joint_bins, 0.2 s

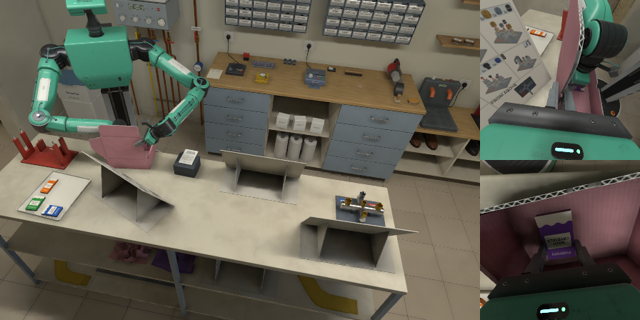R joints 66 12 -96 94 -122 83 -77, 513 37 20, 12 -5 -99, 31 95 -1, 57. L joints 64 44 -72 87 124 -70 -80, 595 129 187, -23 -78 -58, -95 31 -4, 7. Torso joints 746. Base. Camera 1946 271 1308, -68 22 -70, 27 96 4

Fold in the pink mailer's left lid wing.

129 128 129 129 129 129 128 167 126 127 128 126 127 128 126 0 128 128 128 128
